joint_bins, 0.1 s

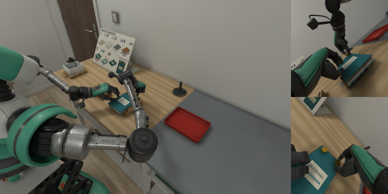R joints 75 68 -53 118 59 -78 47, 544 -260 66, 0 0 -100, 100 -2 0, 8, tips 16 31 124, 16 64 125, 7 45 63, -10 43 56, -22 42 51. L joints 104 23 -105 120 -2 -54 98, 479 -161 69, 49 -45 -75, -56 51 -66, 12, tips 15 -34 123, 24 -61 125, 6 -60 125, -10 -40 66, -22 -39 60. Torso joints 168. Base. Camera -67 -630 638, 69 35 -63, 44 -90 -1

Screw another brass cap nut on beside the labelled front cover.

128 127 128 127 127 129 128 0 128 128 128 128 128 128 128 128 128 128 128 128 128 128 128 128 128 128 128 128 128 128 97 128 128 128 128 128 128 128 128 128 128 128 128 128 128 128 128 128 128 128
